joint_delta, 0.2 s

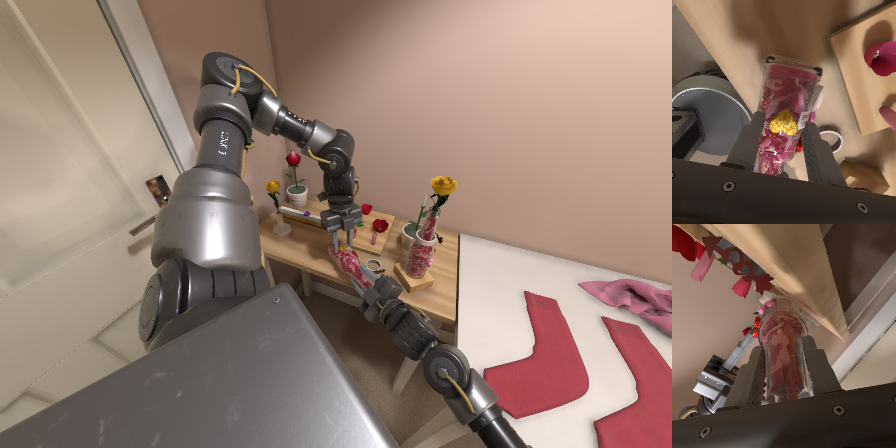R joints 43 -11 -81 80 -9 -13 -8, 391 355 51, 13 98 -16, -66 -3 -75, 36. L joints -39 122 17 117 -52 16 37, 407 456 87, -2 -11 -99, 98 -17 0, 38. Torso joints 620. Base. Head 54 39. Camera 101 70 567, 46 63 -63, 81 -59 0

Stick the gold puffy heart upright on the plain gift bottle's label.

R500500500500500500500491 L512490495488498523483500 B500500500
